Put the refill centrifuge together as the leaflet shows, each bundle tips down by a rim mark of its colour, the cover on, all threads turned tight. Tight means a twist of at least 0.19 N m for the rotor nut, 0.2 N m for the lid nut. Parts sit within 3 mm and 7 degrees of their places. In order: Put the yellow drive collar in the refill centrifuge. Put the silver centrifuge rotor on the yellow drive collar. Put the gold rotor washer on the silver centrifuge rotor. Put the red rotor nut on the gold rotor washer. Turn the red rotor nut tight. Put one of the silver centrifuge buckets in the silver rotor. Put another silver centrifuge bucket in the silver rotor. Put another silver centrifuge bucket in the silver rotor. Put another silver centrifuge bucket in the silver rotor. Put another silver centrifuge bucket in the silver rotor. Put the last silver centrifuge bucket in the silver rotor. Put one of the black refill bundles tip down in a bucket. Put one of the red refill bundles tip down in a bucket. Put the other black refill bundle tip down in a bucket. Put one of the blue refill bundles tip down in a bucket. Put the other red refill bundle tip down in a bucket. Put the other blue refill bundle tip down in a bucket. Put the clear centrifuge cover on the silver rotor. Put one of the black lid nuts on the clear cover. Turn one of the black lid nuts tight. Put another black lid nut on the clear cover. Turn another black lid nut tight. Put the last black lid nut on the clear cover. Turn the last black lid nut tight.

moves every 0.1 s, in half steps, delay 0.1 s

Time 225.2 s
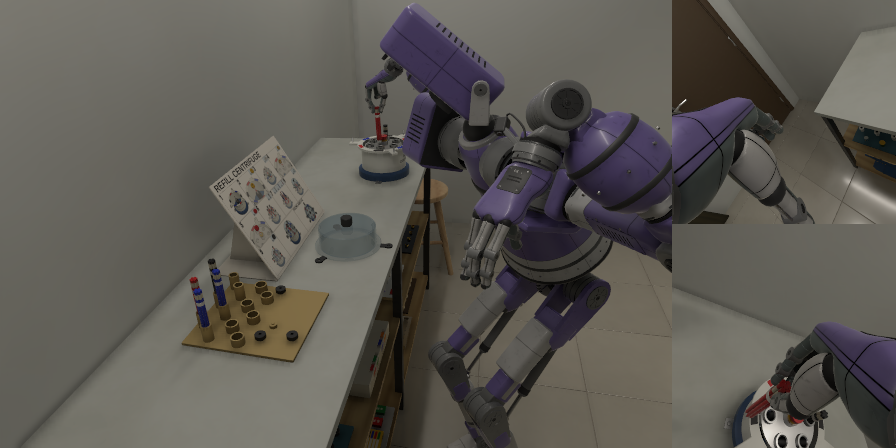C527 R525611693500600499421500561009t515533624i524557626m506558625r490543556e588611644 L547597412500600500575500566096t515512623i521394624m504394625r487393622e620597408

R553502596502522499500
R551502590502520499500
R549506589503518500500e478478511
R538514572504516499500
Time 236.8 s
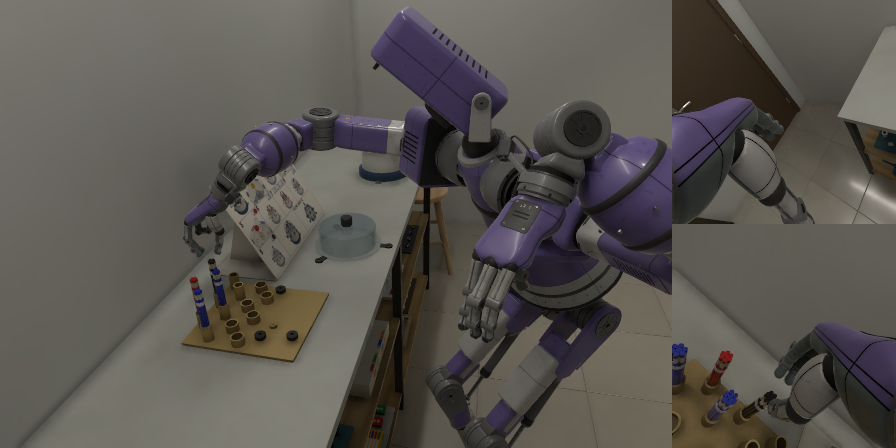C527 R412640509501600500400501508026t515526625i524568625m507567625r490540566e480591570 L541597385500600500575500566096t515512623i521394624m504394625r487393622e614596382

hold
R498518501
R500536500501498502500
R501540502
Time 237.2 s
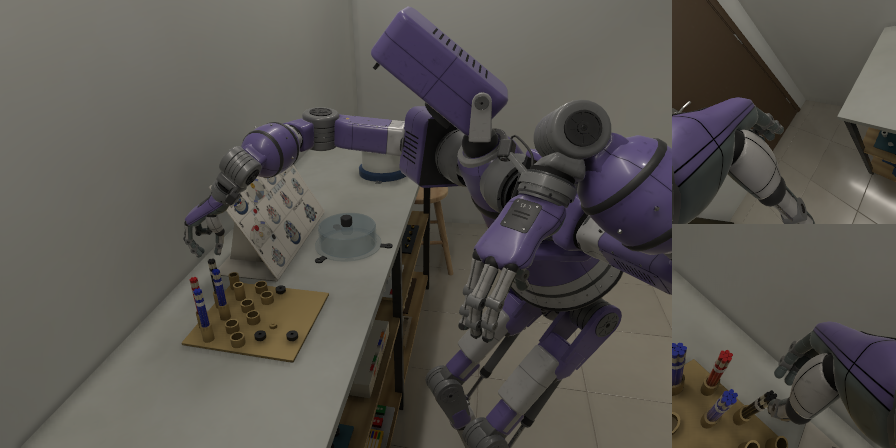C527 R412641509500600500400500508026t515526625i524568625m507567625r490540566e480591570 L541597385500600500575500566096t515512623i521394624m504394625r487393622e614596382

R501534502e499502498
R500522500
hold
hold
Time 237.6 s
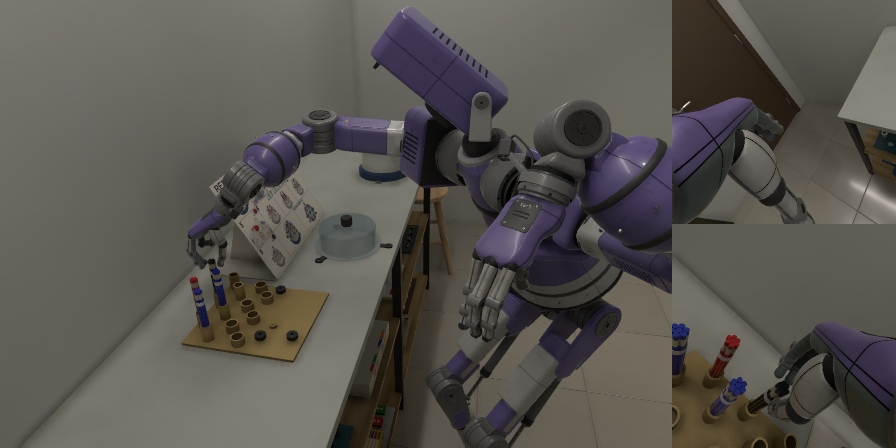C527 R412648509499600500400499508026t515526625i524568625m507567625r490540566e480593570 L541597385500600500575500566096t515512623i521394624m504394625r487393622e614596382

hold
Rt500506500i500495500m500495500
hold
Rt500506500i500495500m500494500
Rt500506500i500495500m500494500
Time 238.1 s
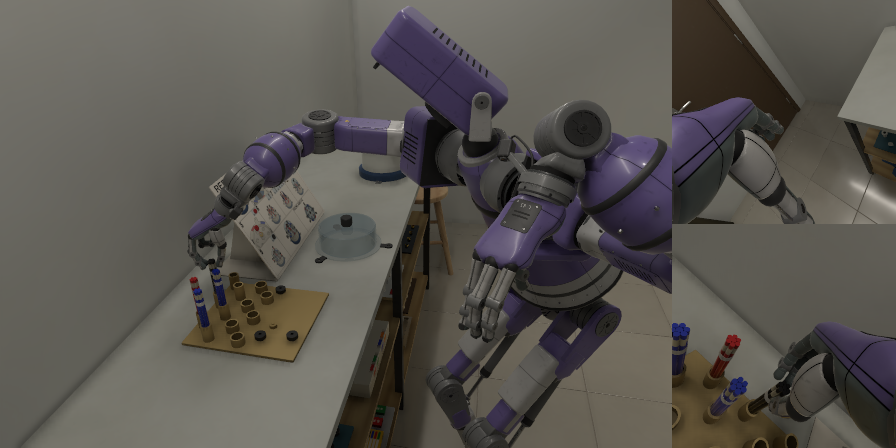C527 R412649509500600500400499508018t515530625i524564625m507564626r490540566e480593570 L541597385500600500575500566096t515512623i521394624m504394625r487393622e614596382

Rt500505500i500495500m500494500
Rt500500499i500495500m500499500
Rt501506498i499498499m499497498
Rt501514495i499496498m499495497r500500497
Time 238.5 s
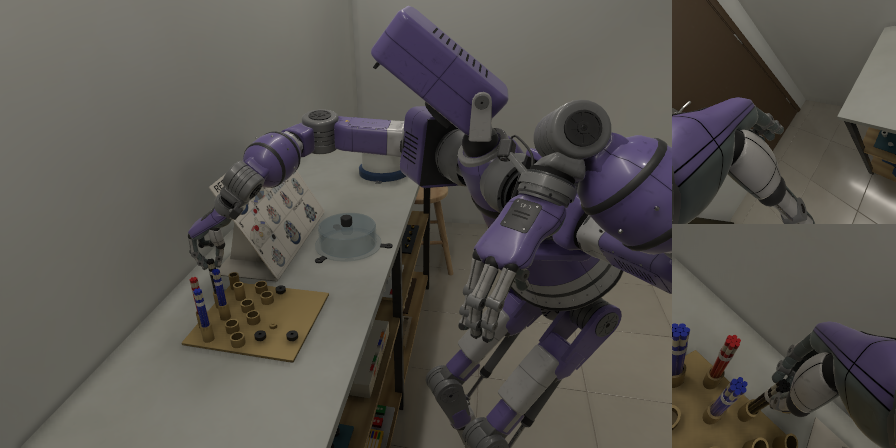C527 R412649509499600500400499508012t515532625i524560626m507559626r490540566e480593570 L541597385500600500575500566096t515512623i521394624m504394625r487393622e614596382

Rt502519494i499495498m499493497
Rt501514496i499495498m500495498r500500497
Ri499494498m500494498r500500497
Rr500500497
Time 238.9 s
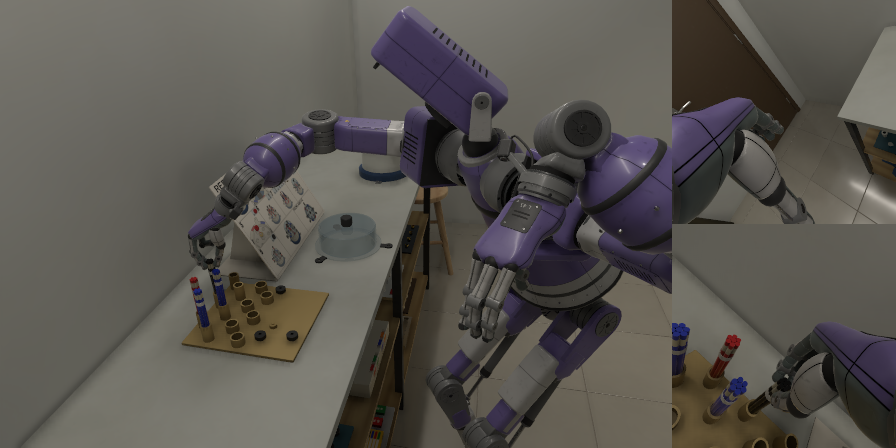C527 R412649509499600500400499508009t515536624i524561626m506559625r490540563e480593570 L541597385500600500575500566096t515512623i521394624m504394625r487393622e614596382

Ri498493497m500494497r500500497
Rr500500497
Rt501513496i498493498
R500482500t501514495r500501497
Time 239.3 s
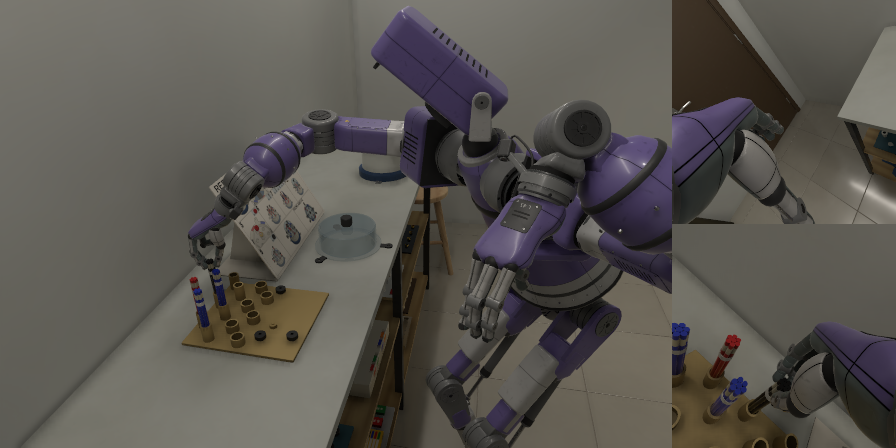C527 R412649509500600500400499508009t515535624i524561625m506559625r490541559e480593570 L541597385500600500575500566096t515512623i521394624m504394625r487393622e614596382

R500450500i499492498
R500446500m500494497
R500470500i499491497m500493497r500501499
Rt501514495r500502499
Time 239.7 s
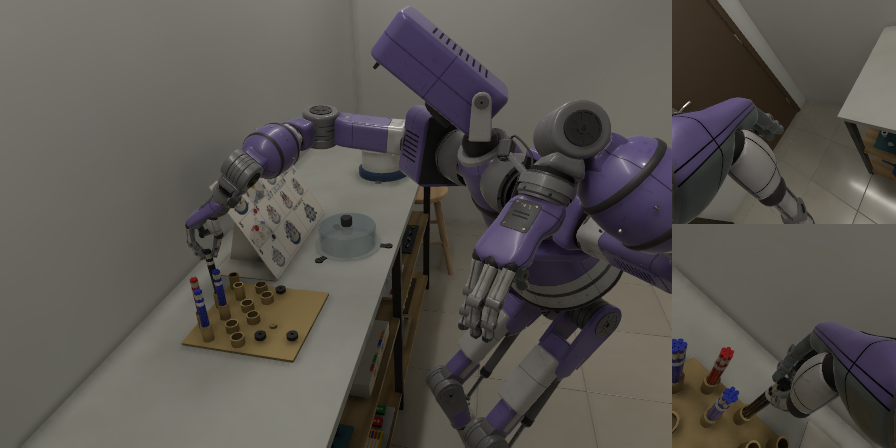C527 R412641509499600500400499508009t515536624i524561625m506559625r490541556e480589570 L541597385500600500575500566096t515512623i521394624m504394625r487393622e614596382

Rt501515495
hold
R501476504t501516495
R502434509500502500500i498491497m500492497
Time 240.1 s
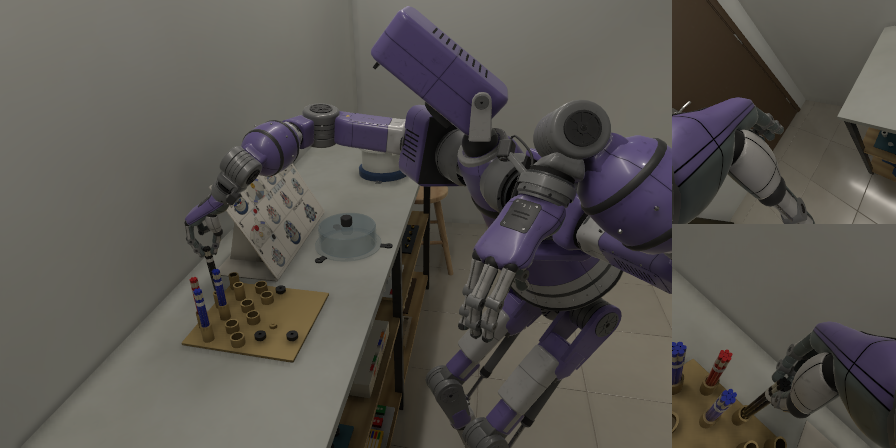C527 R412640509499600500400499508009t515536624i525560625m506559625r490543555e480589570 L541597385500600500575500566096t515512623i521394624m504394625r487393622e614596382

R504404520500504500500e509464508
R506400536500506500500e514462517
R509404549502508499500e519462523
R510408556502510499500e520466525
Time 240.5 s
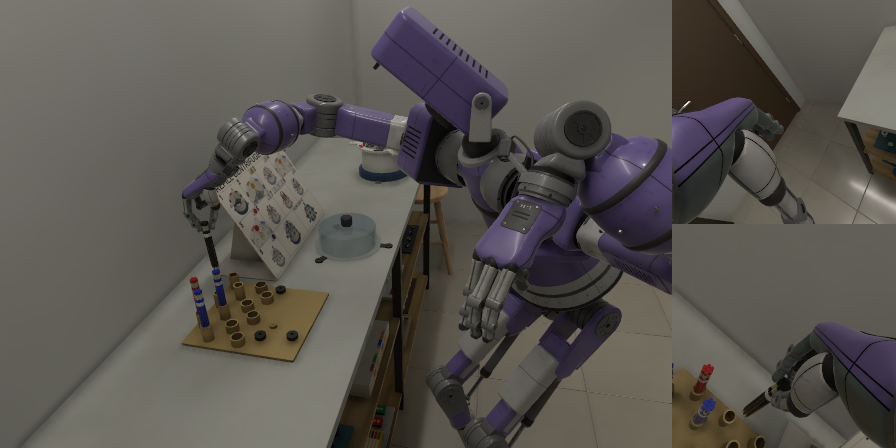C527 R413623514499600500401499510009t514536624i525560625m507559625r490543555e482582573 L541597385500600500575500566096t515512623i521394624m504394625r487393622e614596382

R511412558500512500500e520470525
R513410560500512500500e521468522
R513412560502510499500e520470518
R511412561500510500500
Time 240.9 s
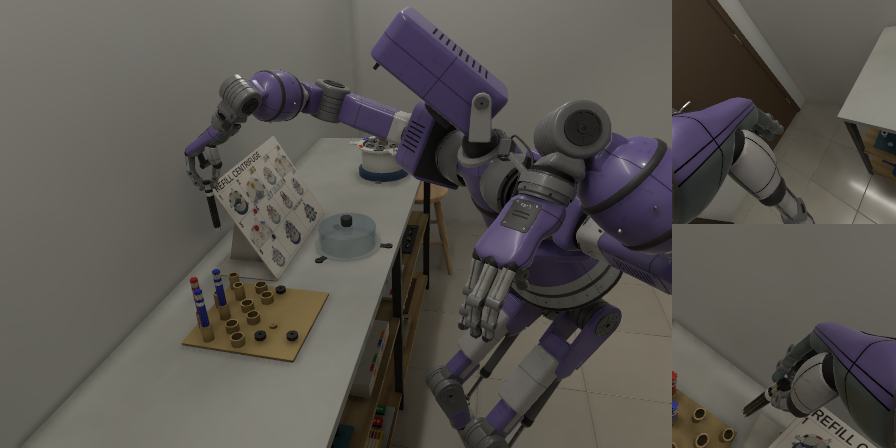C527 R415603527499600500402499518009t514536624i525560625m507559625r490543555e487575578 L541597385500600500575500566096t515512623i521394624m504394625r487393622e614596382

R512420562500512500500t503516494
R514422571502514499500
R519442583502516499500
R522466593500518500500
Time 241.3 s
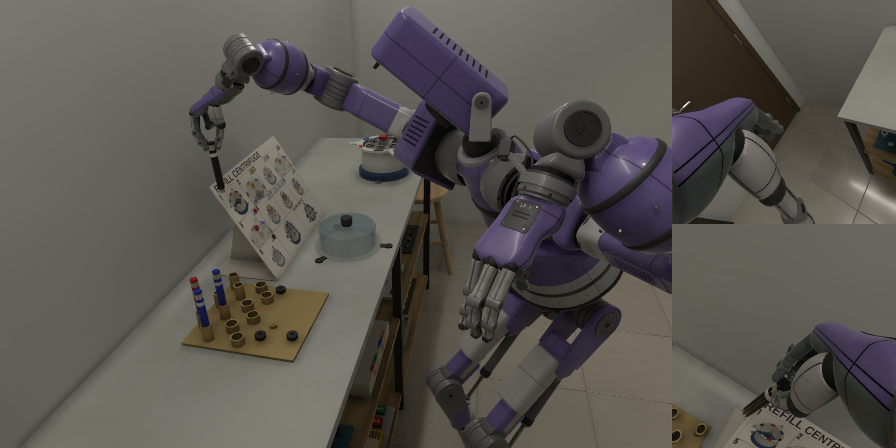C527 R418584541500600500404500527009t515536624i525560625m507559625r490543555e492568582 L541597385500600500575500566096t515512623i521394624m504394625r487393622e614596382

R524486602500520500500
R527496602502520499500e528520550
R530498602502520499500
R530500602500518500500
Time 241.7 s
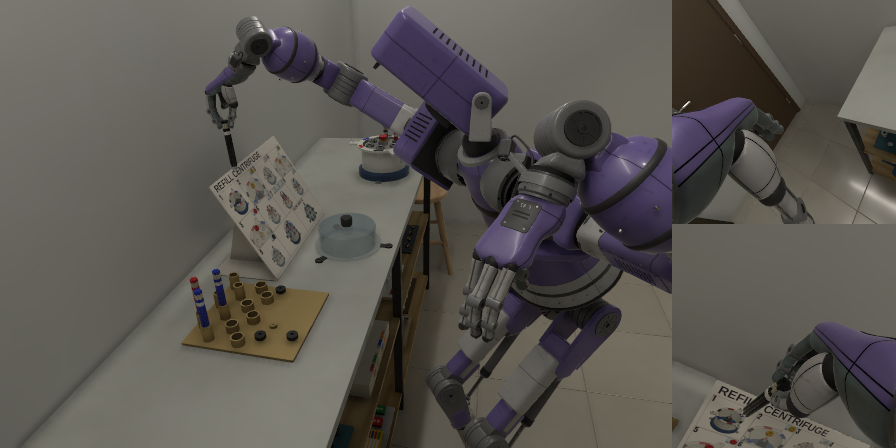C527 R424580563500600500409500541009t515536624i525560625m507559625r490543555e498569592 L541597385500600500575500566096t515512623i521394624m504394625r487393622e614596382

R531500601500518500500
R535502600502520499500
R537504602502522499500
R539506598500520500500
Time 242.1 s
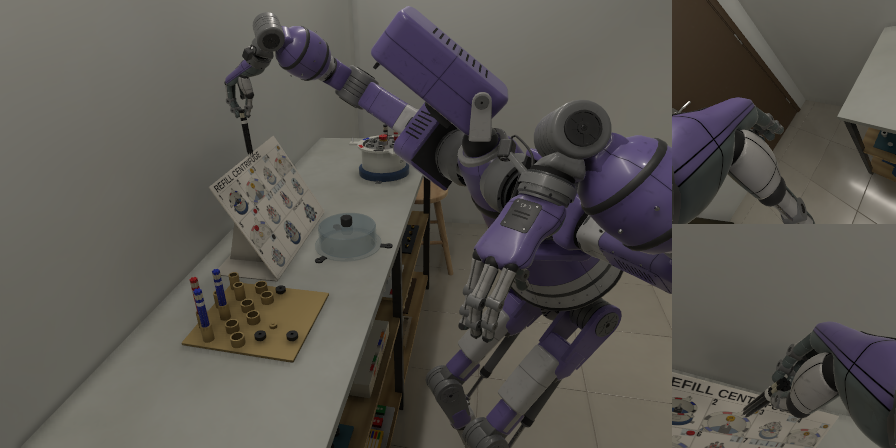C527 R431580585500600500416500554009t515536624i525560625m507559625r490543555e506574602 L541597385500600500575500566096t515512623i521394624m504394625r487393622e614596382

R541510598500520500500
R543514594502520499500
R546518594502520499500
R548522593500520500500
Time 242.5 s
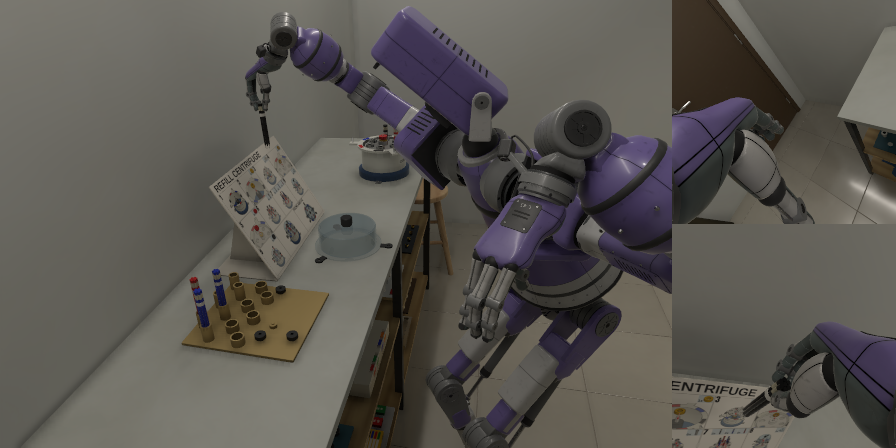C527 R439581604500600500424500565009t515536624i525560625m507559625r490543555e514580610 L541597385500600500575500566096t515512623i521394624m504394625r487393622e614596382

R552524592500520500500
R553524591502520499500
R557524588502520499500i497490496
R558524587502520499500
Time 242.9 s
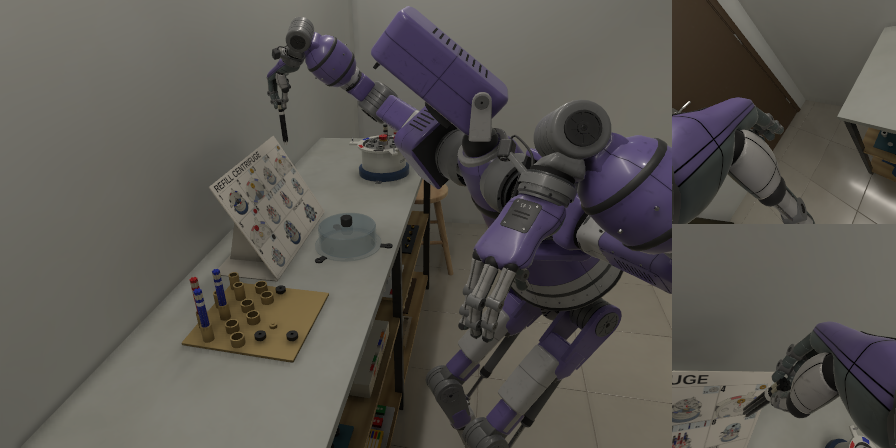C527 R451587627500600500436500577009t515536624i525560625m507559625r490543555e521589616 L541597385500600500575500566096t515512623i521394624m504394625r487393622e614596382

R557524582502520499500
R555522574500518500500
R555520571500516500500
R559522576502518499500e536522512 Le498500501
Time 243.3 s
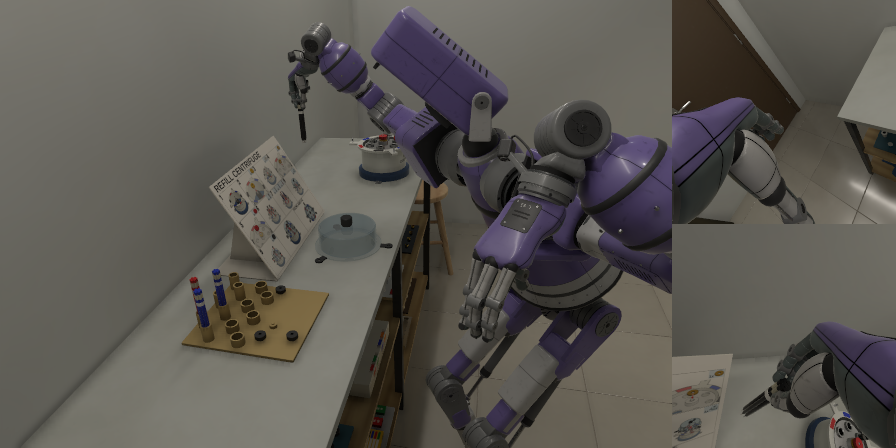C527 R464592645500600500448500585009t515535624i524560625m507559625r490543555e527598620 L541597385500600500575500566096t515512623i521394624m504394625r487393622e614596382

R563524577502520499500e540518514
R568522576502520499500
R570522577500518500500
R572522575502518499500
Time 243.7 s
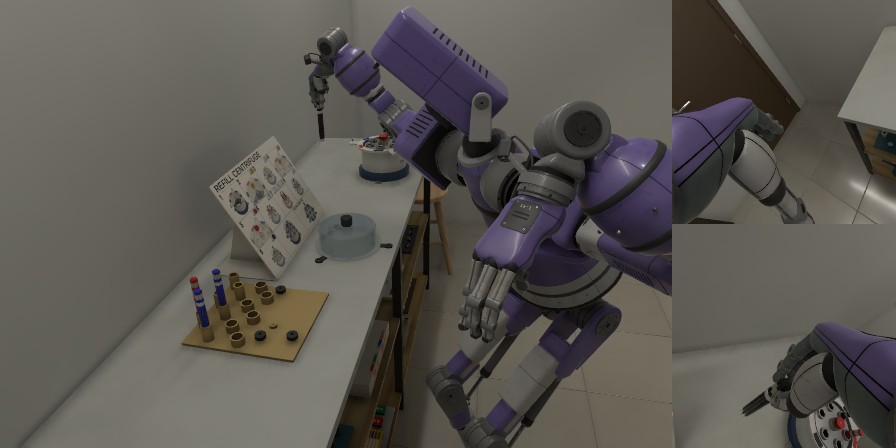C527 R478597662500600500461500592009t515535624i524560625m507559625r490543555e535604622 L541597385500600500575500566096t515512623i521394624m504394625r487393622e613597382

R572524573502520499500
R572524573502520499500
R575524573502520499500
R575524570500518500500e523508502
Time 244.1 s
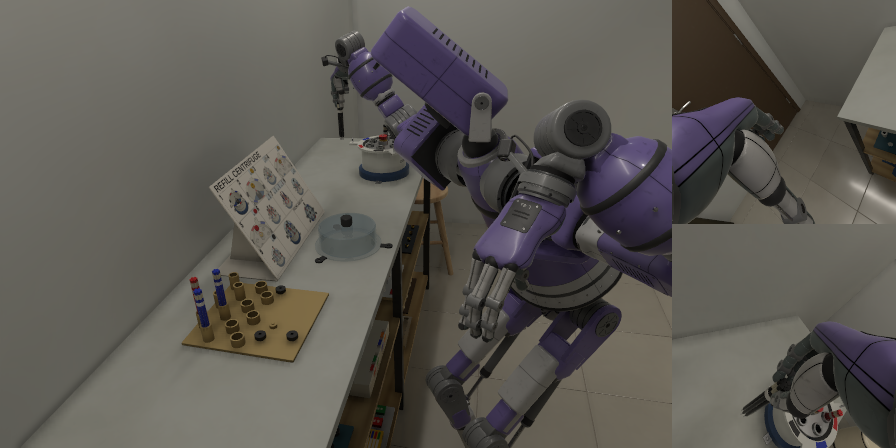C527 R494602679500600500474500597009t515535624i524560625m507559625r490543555e539608622 L541597385500600500575500566096t515512623i521394624m504394625r487393622e613597382

R575522570501518502500e521502504 Le503496503
R577522572502520499500
R574522569502520499500
R572524565502518499500
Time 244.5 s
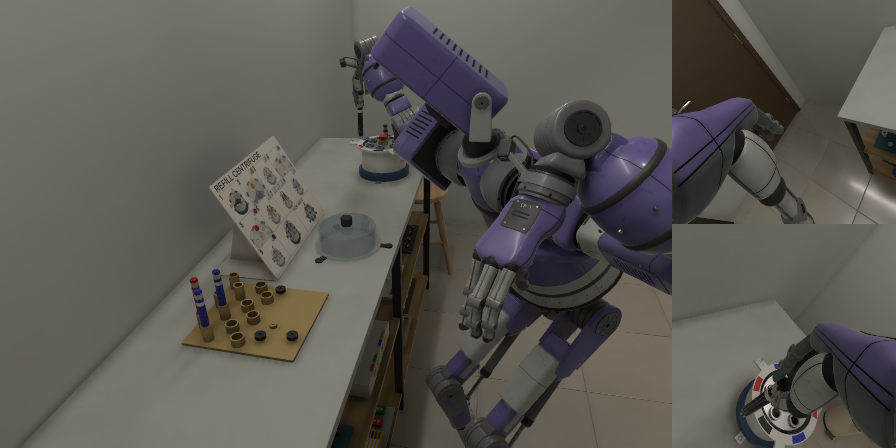C527 R511607694500600499488501599009t515535624i524560625m507559625r490543555e543608623 L541597385500600500575500566096t515512623i521394624m504394625r487393622e614597382

R565528558503516497500
R543532540504510499500
R525532524503506500500
R509518511
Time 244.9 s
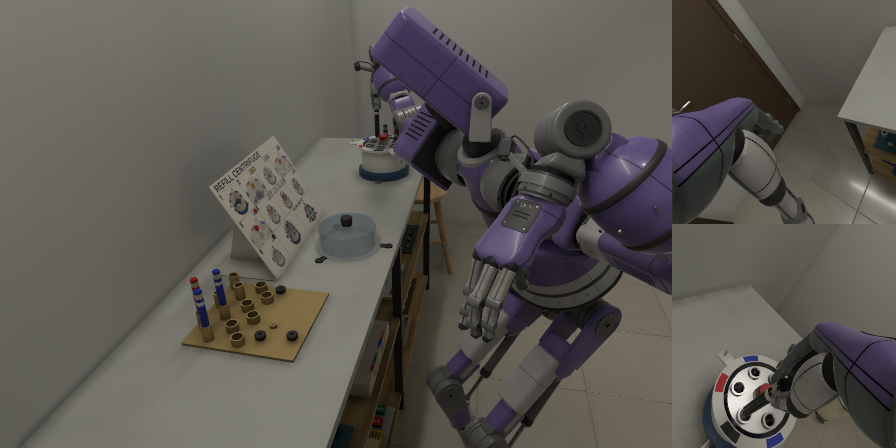C527 R525614706500600499500501600009t515535624i524560625m507558625r490543555e544607623 L541597385500600500575500566096t515512623i521394624m504394625r487393622e614597382

hold
hold
Rt501516495i498491497
hold
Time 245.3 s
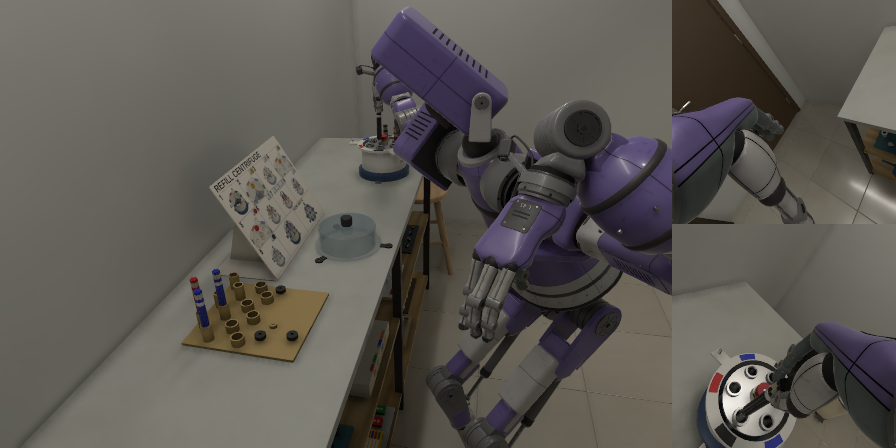C527 R526616707500600500501500600009t515535624i524560625m507558625r490543555e545608623 L541597385500600500575500566096t515512623i521394624m504394625r487393622e614597382

hold
R502504499
R502510499
R502512499
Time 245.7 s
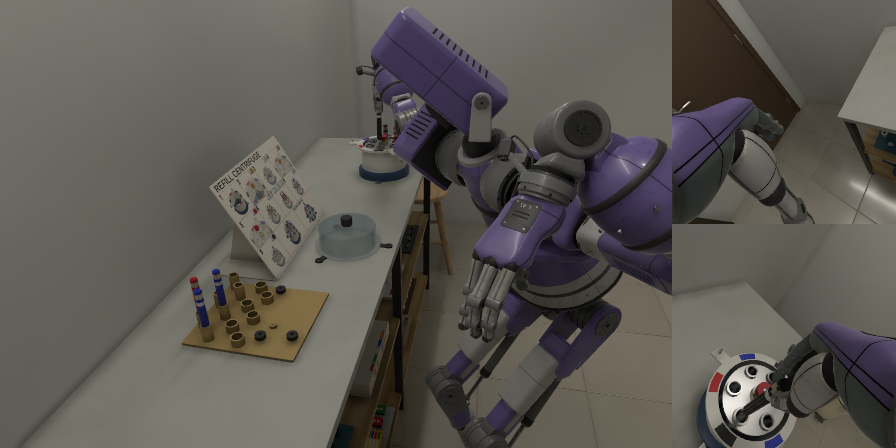C527 R526617707500600500501500600009t515535624i523560625m507559625r490543555e545608623 L541597385500600500575500566096t515512623i521394624m504394625r487393622e614597382

R502512499
R500512500
R500510500
R500510500
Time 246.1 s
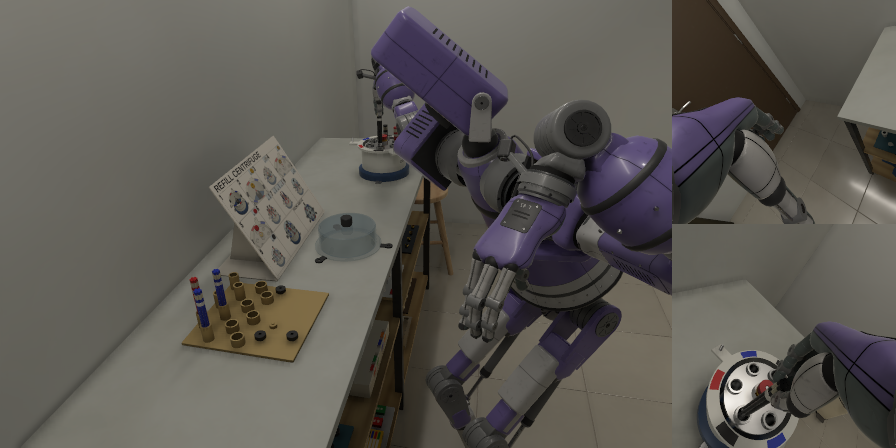C527 R526620707500600500501500600009t515535624i523560625m507559625r490543555e546611623 L541597385500600500575500566096t515512623i521394624m504394625r487393622e614597382

R500510500
R500512500
R500512500
hold
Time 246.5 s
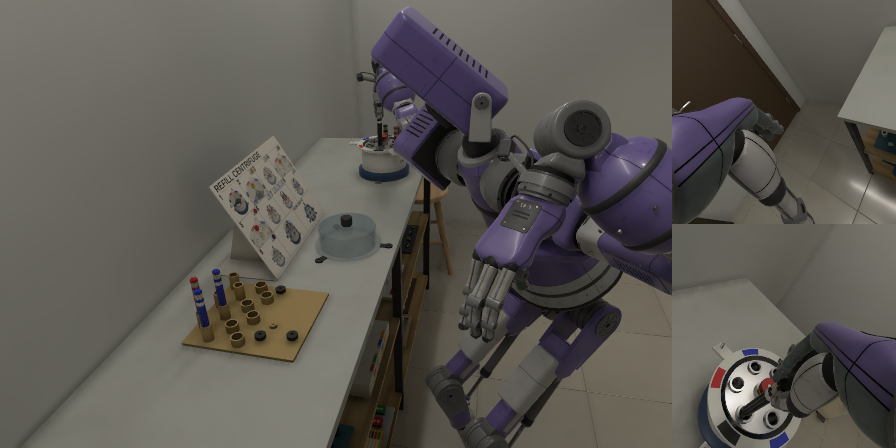C527 R526622707500600500501500600009t515535624i523560625m507559625r490543555e547612623 L541597385500600500575500566096t515512623i521394624m504394625r487393622e614597382

R500502500
hold
hold
R502520496504500499500
R501544492507500496500
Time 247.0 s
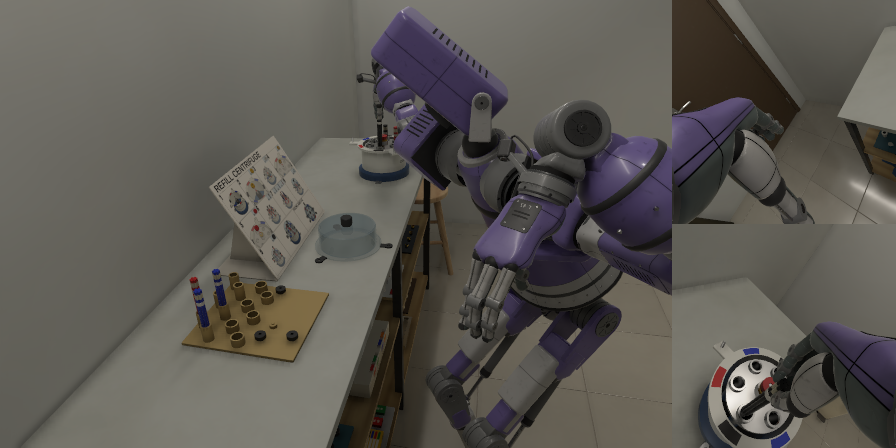C527 R526623707500600500501500600009t515535624i523560625m507559625r490543555e547613623 L541597385500600500575500566096t515512623i521394624m504394625r487393622e614597382

R499556493504500499500e531550487
R497558497
R500550500
R498542501
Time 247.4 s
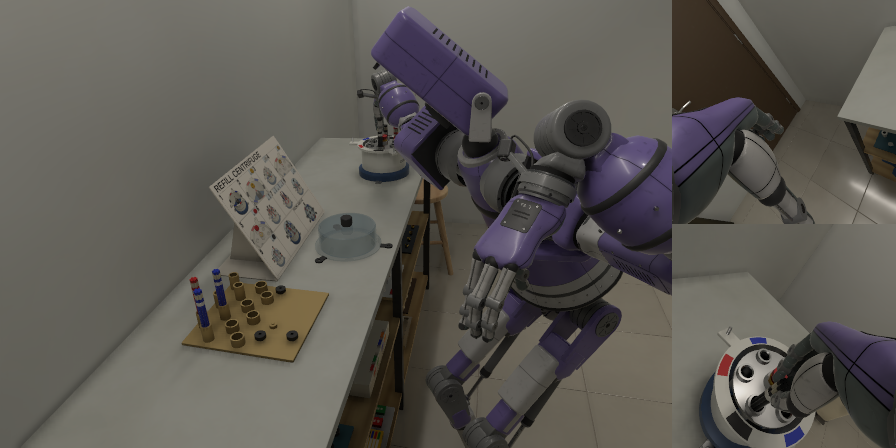C527 R526635706502600504501496600009t515535624i523560625m507559625r490543555e552623621 L541597385500600500575500566096t515512623i521394624m504394625r487393622e614597382

R500524500
hold
R500500500
hold
Rt500512496i499493498m499494497
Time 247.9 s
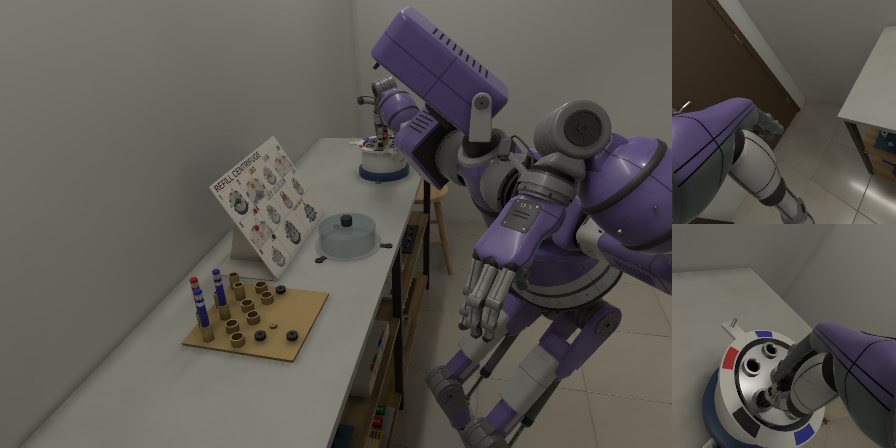C527 R526639706501600503501497600009t515535624i523560625m507559625r490543555e553626620 L541597385500600500575500566096t515512623i521394624m504394625r487393622e614597382

Rt500504499i500498499m500498499
Rt500499500i500501500m500501500
Rt500499500m501501500
Rt500498500i499502500m500502500
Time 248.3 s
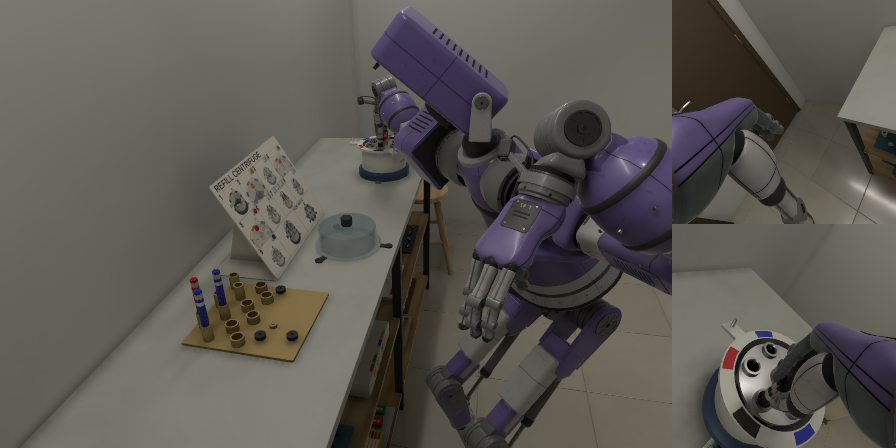C527 R526639706501600503501497600012t515533625i524562625m506560626r490543555e553626620 L541597385500600500575500566096t515512623i521394624m504394625r487393622e614597382

Rt500498500i500502500m500502500
Rt500494500i500506500m500507500r500499502
Rt501494500i500506500r500499505
Ri500504500r500499505
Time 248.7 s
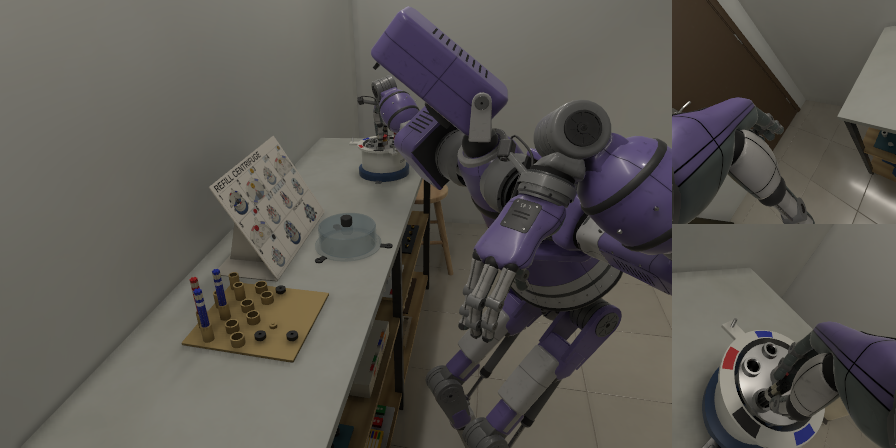C527 R526639706501600503501497600018t514531625i524564625m507563625r490543556e553626620 L541597385500600500575500566096t515512623i521394624m504394625r487393622e614597382

Ri501500500r500499505
R499496498i500499500r500499505
R497468497r500499504
R494442489500498500500r500499503
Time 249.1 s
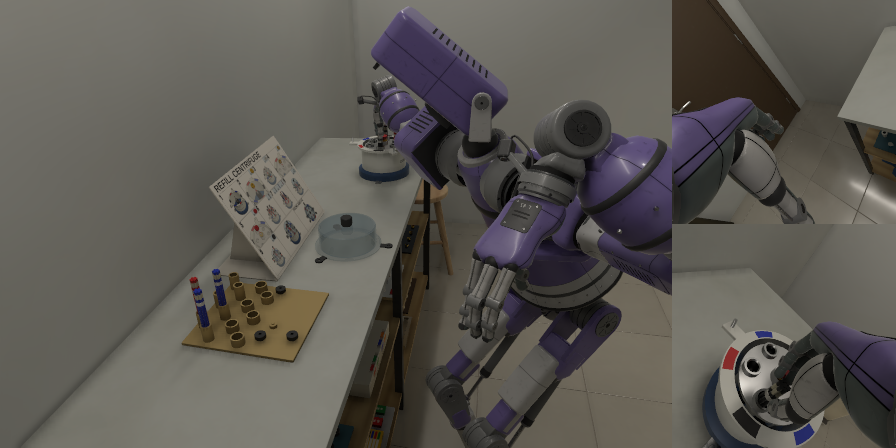C527 R526638706501600503501497600026t515526625i524567625m507567625r490541564e553626620 L541597385500600500575500566096t515512623i521394624m504394625r487393622e614597382

R481442461500490500500
R466458433500482500500
R456478415499478498500
R451494406499478498500
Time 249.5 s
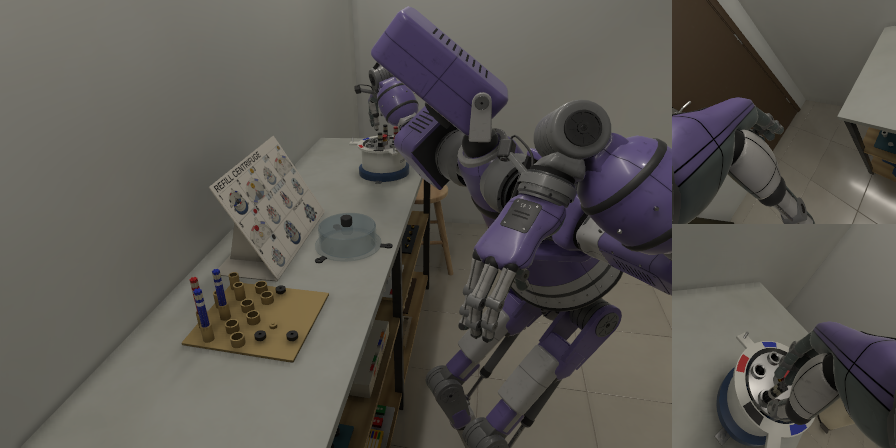C527 R521627696501600504492496600026t515526625i523567625m507567625r490540566e553625620 L541597385500600500575500566096t515512623i521394624m504394625r487393622e614597382

R450500404497476500500
R449502402497476500500
R449502402497476500500
R450502404497476500500e500520490
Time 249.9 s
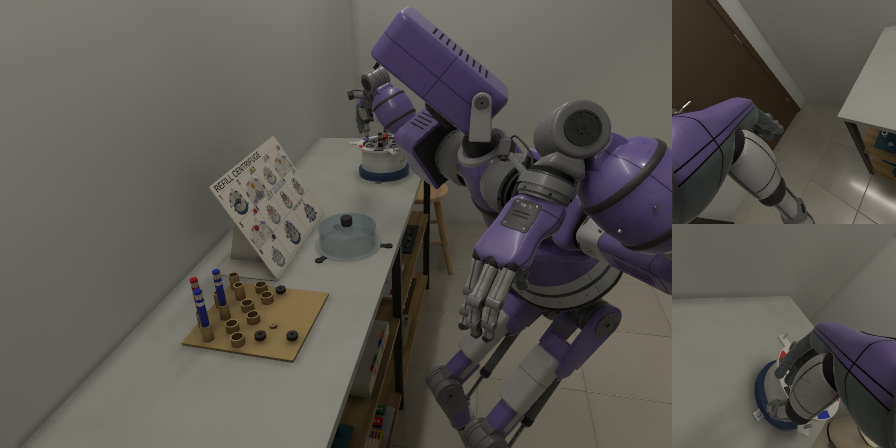C527 R510627675501600505475496597026t515526625i523567625m507567625r490540566e554633617 L541597385500600500575500566096t515512623i521394624m504394625r487393622e614597382

R451500406497476500500e507508496
R449502402497474500500e520494502
R450502404496474501500e525480508
R450502404496476501500e526470513
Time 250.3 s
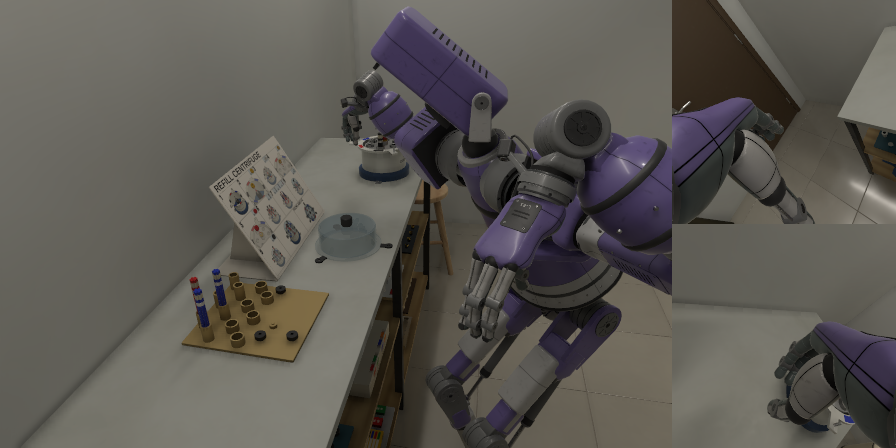C527 R499627654501600505457496590026t515526625i523567625m507567625r490540566e556635615 L541597385500600500575500566096t515512623i521394624m504394625r487393622e614597382

R449502402497476500500e518460516
R450500404497476500500e512454518
R451502406497476500500e502448519
R449502402497476500500e496438521
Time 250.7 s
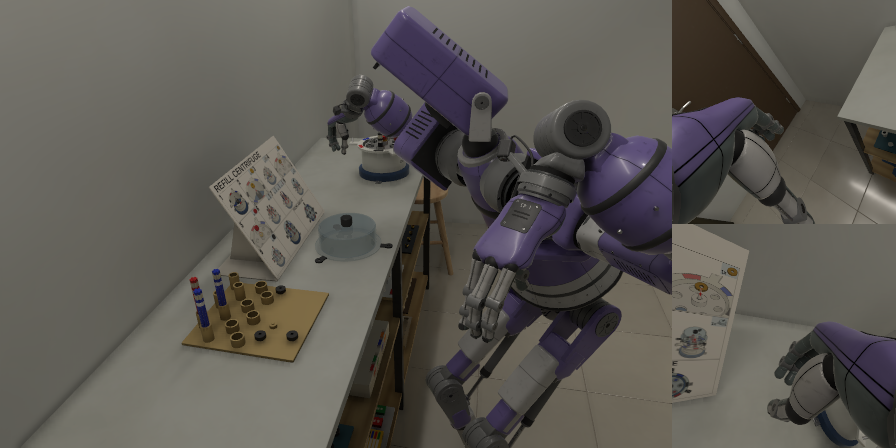C527 R488627633500600504442497581026t515526625i523567625m507567625r490540566e561627619 L541597385500600500575500566096t515512623i521394624m504394625r487393622e614597382

R449500402496476501500e484436518
R449500402496476501500e471446516
R450502404497476500500e451460509
R451502406497476500500e439472504
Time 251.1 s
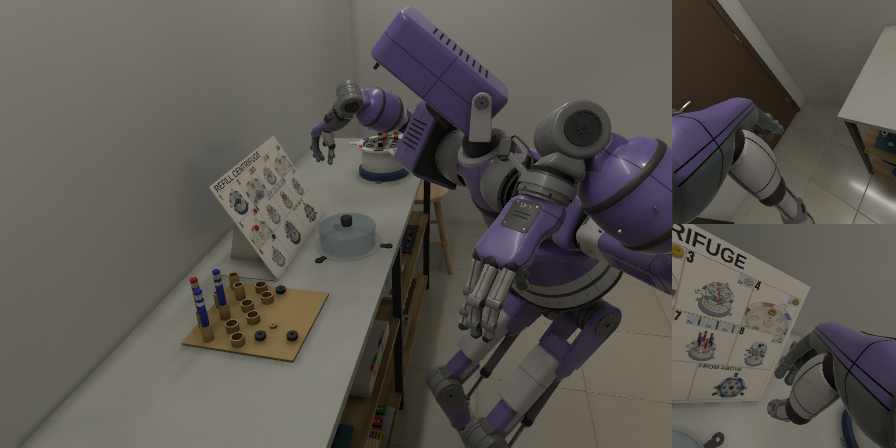C527 R477627612500600503428498570026t515526625i523567625m507567625r490540566e557614623 L541597385500600500575500566096t515512623i521394624m504394625r487393622e614597382

R450500407497476500500e437470502
R451500406497476500500
R450500404498476501500
R450500404498476501500
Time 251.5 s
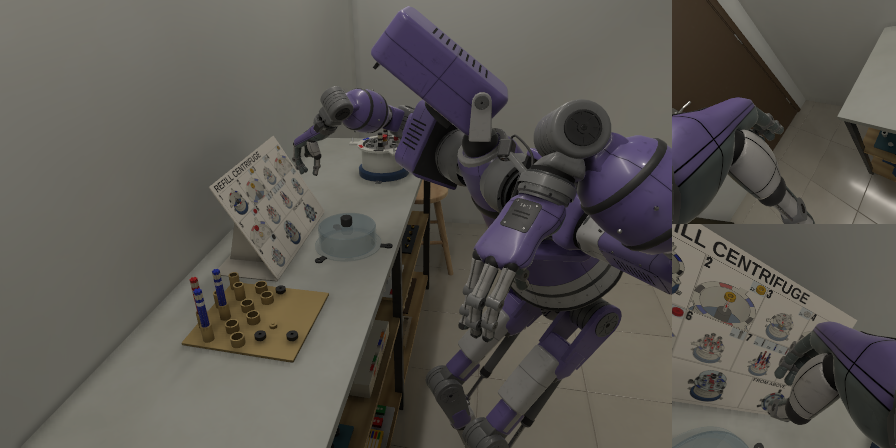C527 R466627591500600502417499556026t515526625i523567625m507567625r490540566e542607623 L541597385500600500575500566096t515512623i521394624m504394625r487393622e614597382

R452500407498476501500
R451500406497476500500
R452500407499478498500
R451500406500476500500
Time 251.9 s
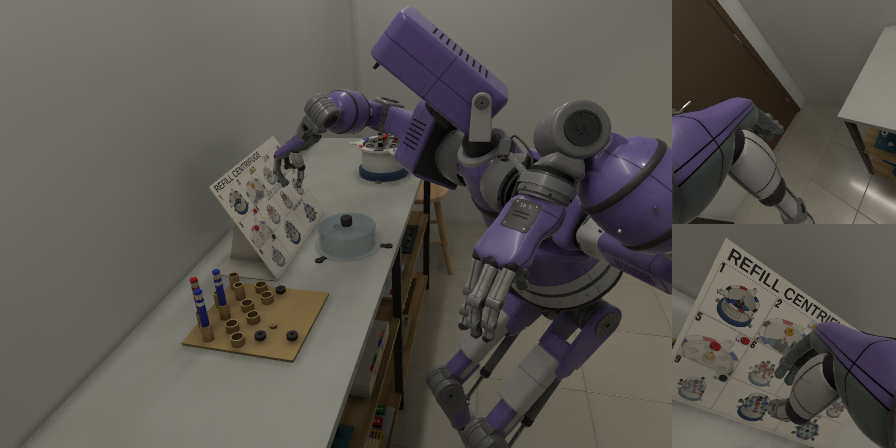C527 R455627570500600502408500540026t515526625i523567625m507567625r490540566e525599619 L541597385500600500575500566096t515512623i521394624m504394625r487393622e614597382

R450500404498476501500
R451500406498476501500
R451500408498476501500
R450502407498476501500
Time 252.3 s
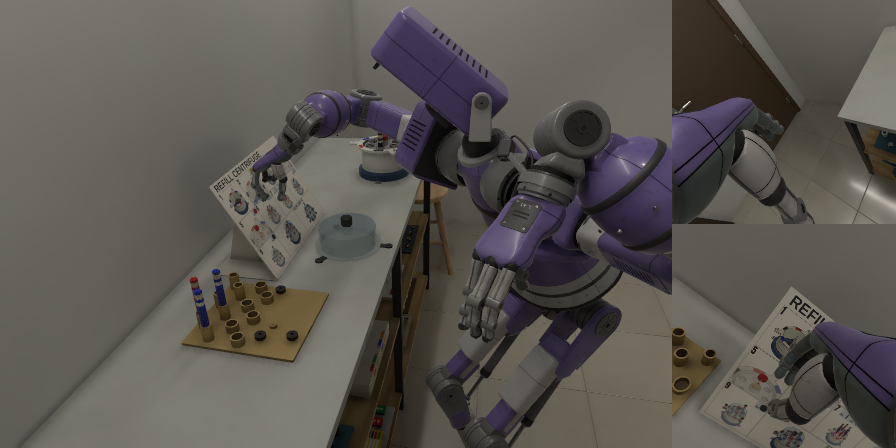C527 R445627549500600502403500523026t515526625i523567625m507567625r490540566e509590609 L541597385500600500575500566096t515512623i521394624m504394625r487393622e614597382

R450508404498476501500e438486440
R451512408498478501500
R451516408497478500500
R451518408497476500500
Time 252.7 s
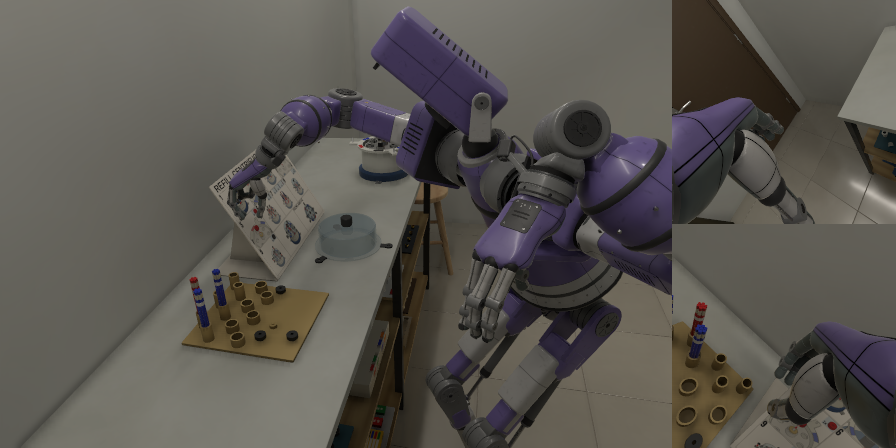C527 R434629529500600501400500505026t515526625i523567625m507567625r490540566e495585596 L541597385500600500575500566096t515512623i521394624m504394625r487393622e614597382

R451520406498476501500
R452518410498478501500
R453520414498478501500e464512431
R457524422498480501500
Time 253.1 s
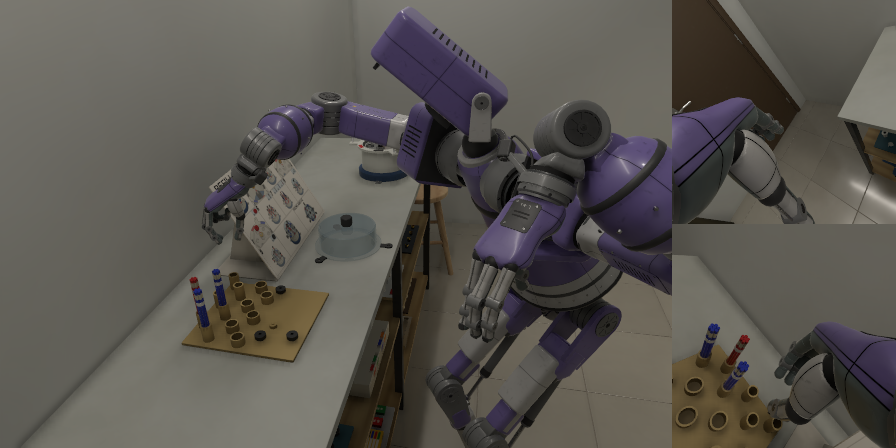C527 R423633508501600501401501487026t515526625i523567625m507567625r490540566e485584580 L541597385500600500575500566096t515512623i521394624m504394625r487393622e614597382

R468530446500486503500
R482532468500492503500
R492520491498496501500
R497506500
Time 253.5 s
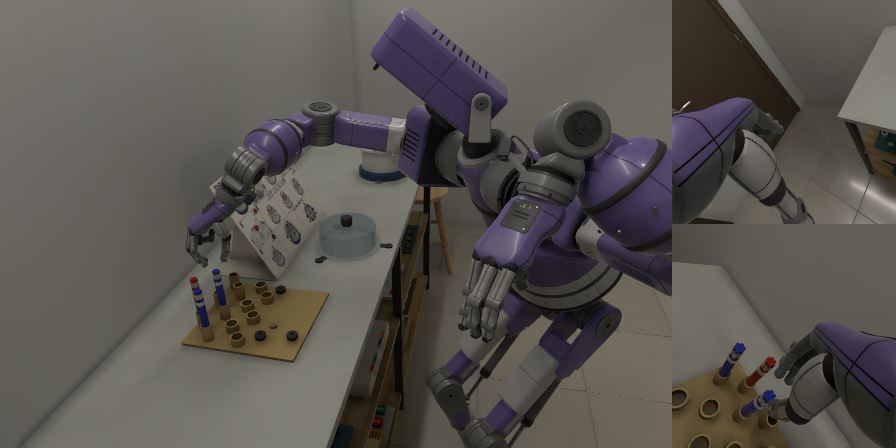C527 R418639497501600501402501478026t515526625i523567625m507567625r490540566e480587568 L541597385500600500575500566096t515512623i521394624m504394625r487393622e613597382

hold
hold
R498518501
R498536501
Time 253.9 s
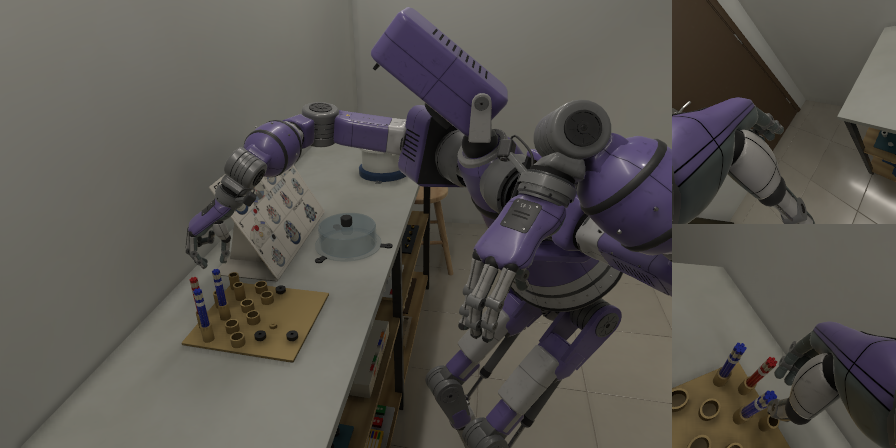C527 R417640497500600500402500478026t515526625i523567625m507567625r490540566e480587568 L541597385500600500575500566096t515512623i521394624m504394625r487393622e613597382

R498542501
R500536500500500503500
R502522499
R500506500
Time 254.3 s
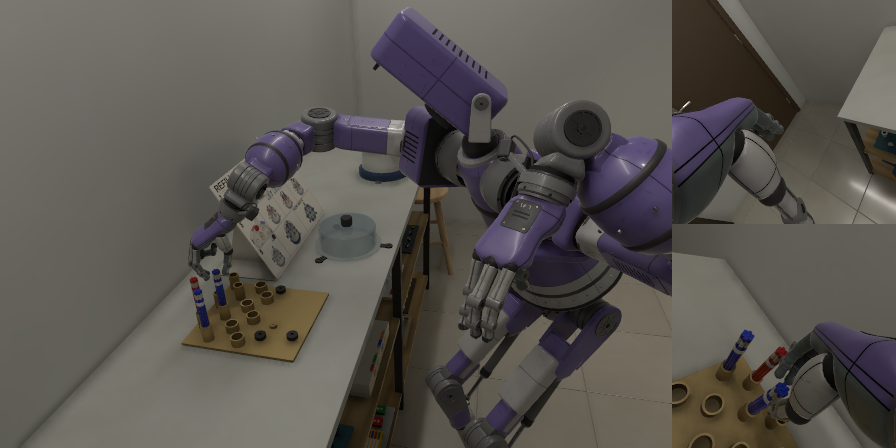C527 R417648497500600500402500478026t515526625i523567625m507567625r490540566e479591568 L541597385500600500575500566096t515512623i521394624m504394625r487393622e613597382

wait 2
Rt500506500i500496500m500494500
hold
Rt500506500i500495500m500494500
Rt500505500i500495500m500494500
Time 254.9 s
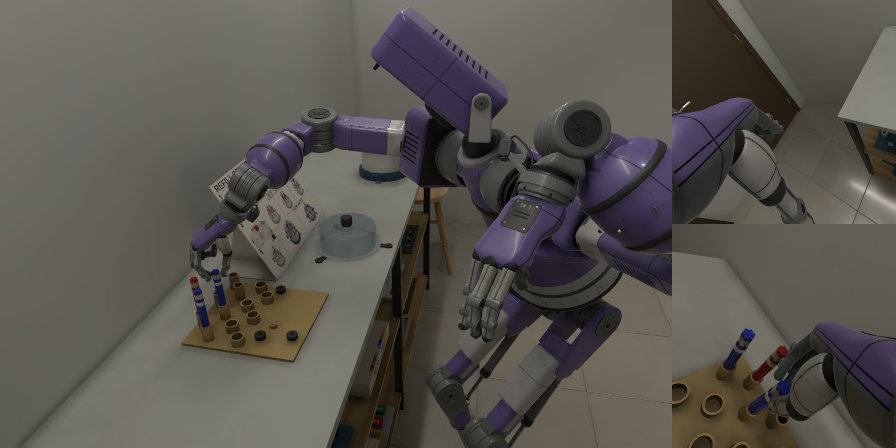C527 R417649497499600500402499478017t515531625i523564625m507562626r490540566e479591568 L541597385500600500575500566096t515512623i521394624m504394625r487393622e613597382

Rt500505500i500495500m500494500
Rt499500499i500495500m500499499
Rt500505498i500499499m499497498
R500502500t501513496i499497498m499494497r500500499
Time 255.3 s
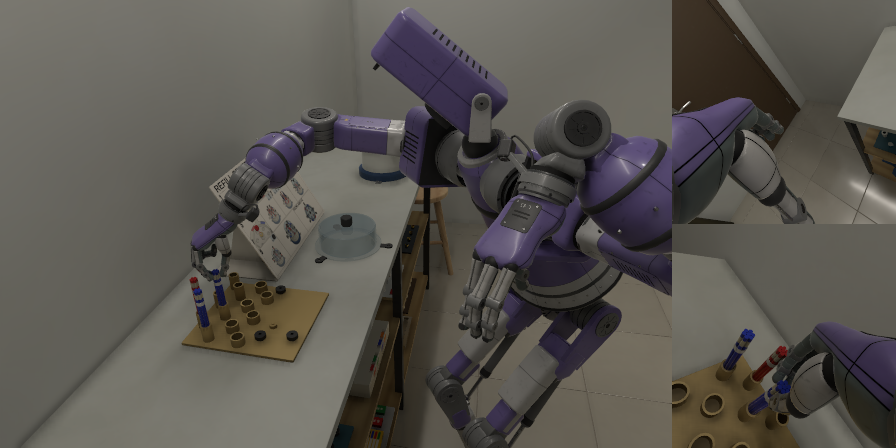C527 R417648497499600500402499478013t515531625i524559626m507559626r490540566e479591568 L541597385500600500575500566096t515512623i521394624m504394625r487393622e613597382

Rt502516495i499496498m499493497r500500497
Rt501514496
Ri499494498r500500497
Rr500500497
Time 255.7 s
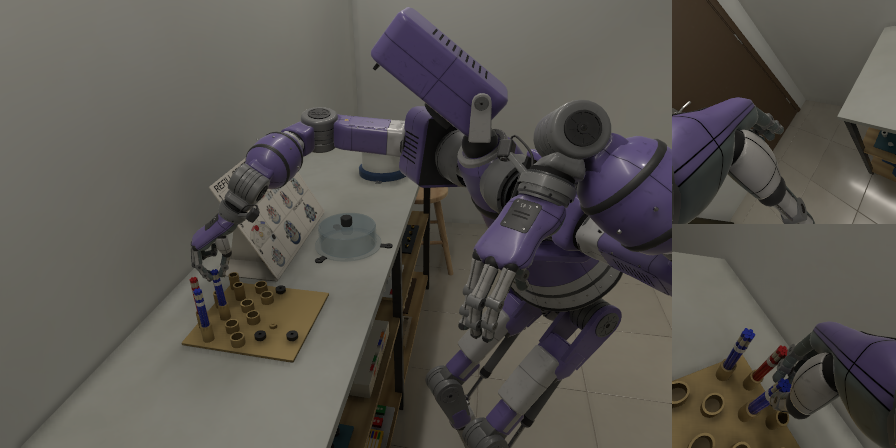C527 R417649497499600500402499478010t516534624i524560625m506559625r490540563e479591568 L541597385500600500575500566096t515512623i521394624m504394625r487393622e613597382

hold
Rr500500497
hold
R500482500r500501497
